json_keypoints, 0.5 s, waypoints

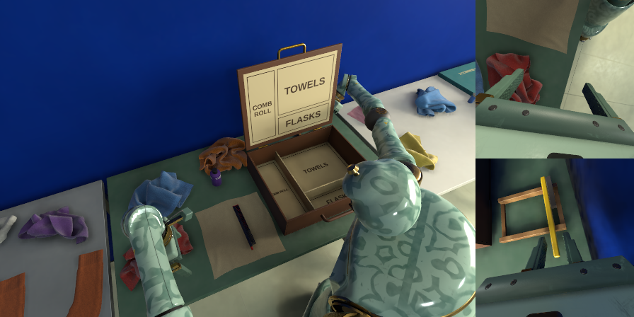R 525 -639 26, 38 53 -76, 82 -58 0, 31. L 579 275 177, -16 -16 -97, -82 57 4, 110. Base. Camera 252 423 924, 39 -53 -75, -84 -55 -5
{"right": {"points": [479.4, -701.9, 117.1, 503.8, -623.8, 25.7, 545.4, -653.4, 25.8]}, "left": {"points": [598.8, 295.0, 293.5, 526.0, 312.3, 179.3, 632.8, 238.4, 174.0]}, "base": [0.0, 0.0, 0.000]}

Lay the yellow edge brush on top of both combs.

{"right": {"points": [479.7, -700.2, 115.6, 507.0, -624.0, 24.2, 543.0, -649.6, 24.3]}, "left": {"points": [598.6, 294.7, 292.9, 525.8, 312.0, 178.8, 632.5, 238.1, 173.5]}, "base": [0.3, -0.4, 0.001]}
